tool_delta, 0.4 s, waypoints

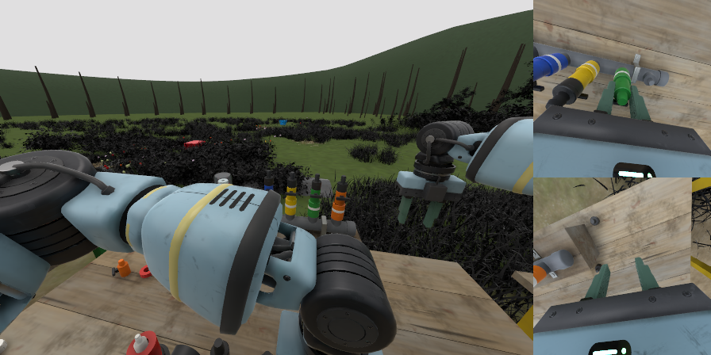R 381 270 385, 1 100 0, 95 -1 -32, 45. L 69 362 116, 0 100 0, 98 0 -21, 25. Base. Camera 500, 0 37 93, 100 0 0

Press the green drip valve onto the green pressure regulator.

R500500500 L501499497500500500513
